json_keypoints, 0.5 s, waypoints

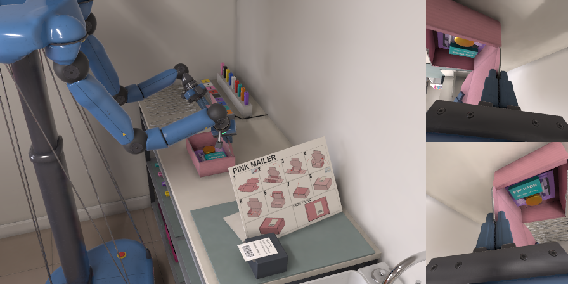R 622 -63 185, 28 48 -83, -95 24 -18, 7. L 577 228 168, 48 -57 -67, 84 52 17, 6. Base. Camera 333 -1697 1238, 11 83 -54, 99 -15 -2
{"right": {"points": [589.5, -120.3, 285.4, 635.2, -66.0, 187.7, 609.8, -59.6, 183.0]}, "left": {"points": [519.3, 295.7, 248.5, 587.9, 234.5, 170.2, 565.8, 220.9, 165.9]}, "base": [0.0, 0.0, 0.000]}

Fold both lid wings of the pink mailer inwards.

{"right": {"points": [534.8, -95.8, 270.6, 607.3, -61.7, 180.4, 591.0, -44.4, 177.1]}, "left": {"points": [461.8, 239.9, 229.7, 558.0, 214.8, 161.9, 549.4, 197.0, 159.1]}, "base": [0.0, 0.1, 0.000]}
